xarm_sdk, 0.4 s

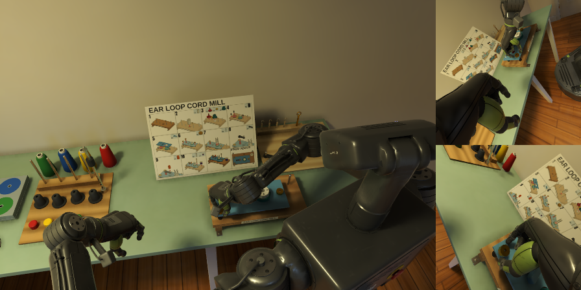R 387 135 865, 0 0 -100, 98 21 -1, 19, tips 15 23 124, 16 70 125, 6 43 74, -10 40 64, -22 39 58. L 331 432 995, -1 -1 -100, -40 92 0, 25, tips 15 -19 125, 15 -74 125, 7 -44 74, -10 -40 66, -21 -39 60. Base. Camera -144 405 1770, 63 -32 -71, -48 -88 -3
right.set_servo_cartesian([386.7, 134.9, 865.0, -179.7, 0.2, 101.9])
right.set_gripper_position(164)
right.move_thumb(15.1, 23.2, 124.3)
right.move_index(15.6, 70.2, 125.2)
right.move_middle(6.5, 43.3, 74.1)
right.move_ring(-9.6, 40.2, 64.4)
right.move_little(-21.7, 39.2, 58.2)
left.set_servo_cartesian([331.5, 432.2, 995.4, -179.8, -0.7, -156.3])
left.set_gripper_position(223)
left.move_thumb(15.1, -18.9, 124.5)
left.move_index(15.2, -74.1, 125.2)
left.move_middle(6.6, -44.0, 74.2)
left.move_ring(-10.0, -40.5, 65.9)
left.move_little(-21.1, -39.2, 59.8)
base.move(0.0, 0.0, 0.0)

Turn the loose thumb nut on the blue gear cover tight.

right.set_servo_cartesian([386.5, 134.4, 868.9, -179.9, -0.4, 150.1])
right.set_gripper_position(168)
right.move_thumb(15.1, 22.7, 124.3)
right.move_index(15.6, 70.6, 125.7)
right.move_middle(6.4, 43.4, 74.3)
right.move_ring(-9.6, 40.2, 66.4)
right.move_little(-21.6, 39.3, 58.7)
left.set_servo_cartesian([331.6, 431.8, 996.0, -179.9, -0.6, -156.3])
left.set_gripper_position(218)
left.move_thumb(15.4, -19.3, 124.2)
left.move_index(15.2, -74.1, 125.1)
left.move_middle(6.6, -44.0, 74.3)
left.move_ring(-10.1, -40.4, 65.1)
left.move_little(-21.6, -39.1, 59.4)
base.move(0.0, -0.1, 0.0)
